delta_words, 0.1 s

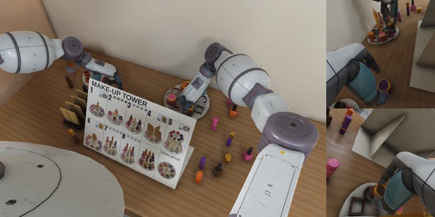R 97 857 648, -16 98 11, -71 -4 -70, 20, tips 22 28 153, 24 82 154, 9 56 78. L -252 859 741, 6 98 -19, -98 2 -20, 37, tips 21 -19 153, 22 -97 154, 9 -55 93. Base. Camera 923, -1 80 60, 100 1 0

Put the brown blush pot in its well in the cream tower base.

R down 6 near 2 tipaway 1 close 15t502518496i502484496m500499501 L right 0 open 1t500500500i500500500m500500500 B500500500
